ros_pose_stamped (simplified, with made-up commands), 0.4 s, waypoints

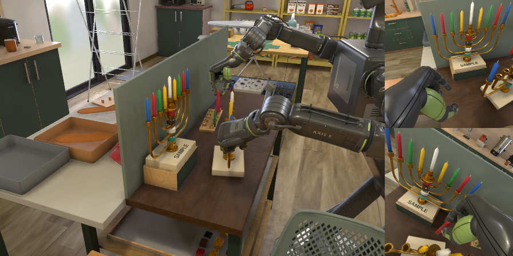R 548 40 1126, 5 19 -98, 96 -28 0, 1, tips 15 34 124, 16 56 125, 7 45 62, -10 43 56, -22 42 51. L 504 328 1071, -9 -50 -86, -99 17 0, 20, tips 15 -23 124, 15 -71 126, 7 -43 74, -10 -40 66, -22 -39 60. Base. Camera 570 1166 1542, 6 -89 -45, -100 -6 0
right_pose: {position: {x: 0.5477, y: 0.0399, z: 1.1257}, orientation: {x: -0.796, y: -0.597, z: -0.079, w: 0.063}}
right_gripper: {position: 0.0011}
right_thumb: {thumb_x: 0.0155, thumb_y: 0.0344, thumb_z: 0.1239}
right_index: {index_x: 0.0161, index_y: 0.0557, index_z: 0.1255}
right_middle: {middle_x: 0.0066, middle_y: 0.0453, middle_z: 0.0624}
right_ring: {ring_x: -0.0098, ring_y: 0.0427, ring_z: 0.0558}
right_little: {little_x: -0.0221, little_y: 0.0420, little_z: 0.0510}
left_pose: {position: {x: 0.5042, y: 0.3281, z: 1.0710}, orientation: {x: 0.622, y: -0.738, z: 0.168, w: 0.201}}
left_gripper: {position: 0.0196}
left_thumb: {thumb_x: 0.0148, thumb_y: -0.0226, thumb_z: 0.1242}
left_index: {index_x: 0.0150, index_y: -0.0709, index_z: 0.1257}
left_middle: {middle_x: 0.0067, middle_y: -0.0435, middle_z: 0.0738}
left_ring: {ring_x: -0.0097, ring_y: -0.0402, ring_z: 0.0657}
left_little: {little_x: -0.0216, little_y: -0.0389, little_z: 0.0597}
base: {forward: 0.0000, left: 0.0000, turn_left: 0.000}

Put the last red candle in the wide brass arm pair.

right_pose: {position: {x: 0.5123, y: 0.1263, z: 1.1457}, orientation: {x: -0.736, y: -0.669, z: -0.073, w: 0.071}}
right_gripper: {position: 0.0000}
right_thumb: {thumb_x: 0.0160, thumb_y: 0.0436, thumb_z: 0.1203}
right_index: {index_x: 0.0182, index_y: 0.0456, index_z: 0.1220}
right_middle: {middle_x: 0.0066, middle_y: 0.0452, middle_z: 0.0622}
right_ring: {ring_x: -0.0099, ring_y: 0.0422, ring_z: 0.0563}
right_little: {little_x: -0.0218, little_y: 0.0420, little_z: 0.0510}
left_pose: {position: {x: 0.5043, y: 0.3272, z: 1.0713}, orientation: {x: 0.624, y: -0.736, z: 0.167, w: 0.200}}
left_gripper: {position: 0.0199}
left_thumb: {thumb_x: 0.0150, thumb_y: -0.0227, thumb_z: 0.1243}
left_index: {index_x: 0.0154, index_y: -0.0713, index_z: 0.1249}
left_middle: {middle_x: 0.0066, middle_y: -0.0439, middle_z: 0.0735}
left_ring: {ring_x: -0.0098, ring_y: -0.0392, ring_z: 0.0646}
left_little: {little_x: -0.0214, little_y: -0.0388, little_z: 0.0596}
